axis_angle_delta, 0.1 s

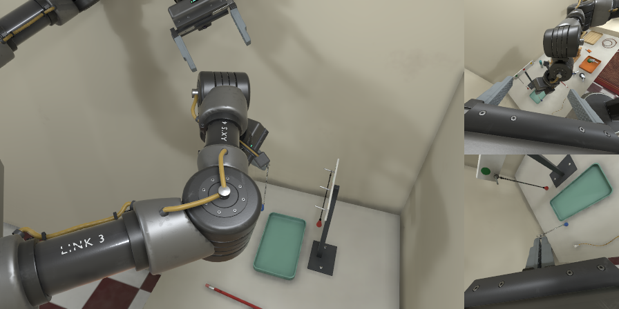R 665 -22 1054, 57 11 -82, -74 -37 -56, 3. L 601 63 1308, 11 -78 -62, -93 14 -34, 110. Camera 330 -572 1616, 33 70 -64, 90 -43 0

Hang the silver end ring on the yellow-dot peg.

right position: -0.5 -5.8 0.6; rotation: -0.94 -0.34 0.07 14.9; gripper: 0.0
left position: 0.0 0.0 0.0
